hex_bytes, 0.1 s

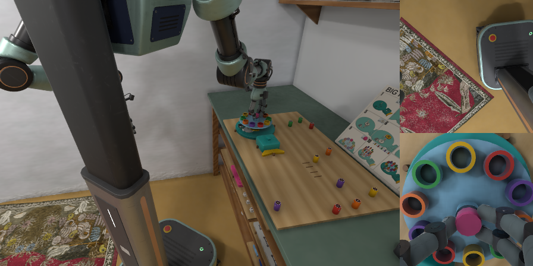R 256 511 943, 0 100 0, 76 0 65, 17, tips 0 -17 145, 12 19 147, -12 16 146. L -374 498 864, 0 100 0, 75 0 -66, 126, tips 0 75 145, 12 -74 147, -12 -74 147. Base. Camera 608, -2 54 84, 100 4 0

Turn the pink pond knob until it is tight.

8058048058027FFA54FB7800800800800800800800800800800800800800800800000800800800800800800800800800800800800
